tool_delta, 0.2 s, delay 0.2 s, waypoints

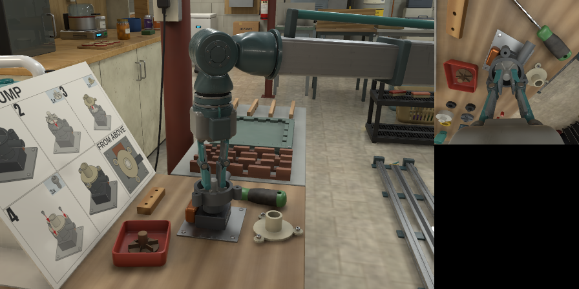R -7 316 669, 0 100 0, 95 0 31, 14. Base. Camera 407, 0 35 94, 100 0 0

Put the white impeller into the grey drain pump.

R500500500500500499513 B500499500
